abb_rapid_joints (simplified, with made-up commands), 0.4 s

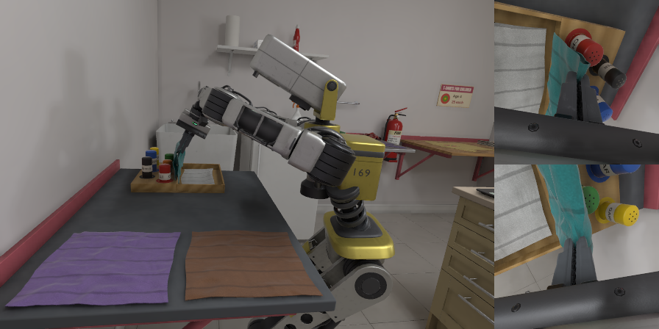R joints 94 58 -74 90 84 -85 -73, 551 -310 146, 42 11 -90, 87 23 43, 2. L joints 111 -15 -95 59 -93 90 -3, 502 -121 147, 42 11 -90, 87 22 43, 3. Torso joints 269. Base. Camera 181 867 363, 8 -97 -25, -99 -10 6
T_ROB_R: MoveAbsJ [93.9,57.7,-74.3,89.9,84.3,-84.7,-72.6], v10, fine, tool0;
T_ROB_R: g_MoveTo 2.3;
T_ROB_L: MoveAbsJ [110.7,-14.8,-95.2,59.3,-93.2,90.2,-2.6], v10, fine, tool0;
T_ROB_L: g_MoveTo 2.8;
Set_torso [268.6];
Set_base [0.0,0.0,0.0];

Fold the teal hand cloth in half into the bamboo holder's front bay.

T_ROB_R: MoveAbsJ [93.7,57.8,-74.3,90.2,84.0,-84.2,-72.0], v10, fine, tool0;
T_ROB_R: g_MoveTo 0.0;
T_ROB_L: MoveAbsJ [110.5,-14.8,-95.5,59.2,-93.3,90.1,-2.6], v10, fine, tool0;
T_ROB_L: g_MoveTo 5.7;
